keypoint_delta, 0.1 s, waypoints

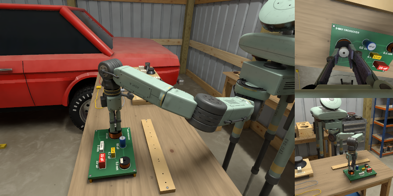R -128 429 612, 0 100 0, 35 0 -94, 26. Base. Camera 512, 1 44 90, 100 -3 0

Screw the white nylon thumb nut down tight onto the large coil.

R499501501528499492471499508 B500500500
